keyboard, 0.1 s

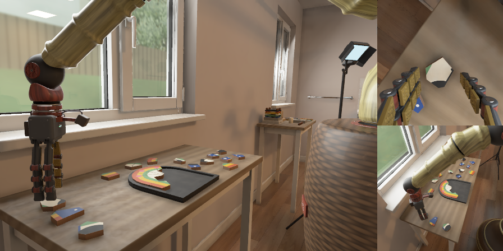R -333 236 597, 0 100 1, -14 -1 99, 68. Camera 289, 0 13 99, 100 -2 0

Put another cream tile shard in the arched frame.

> f3
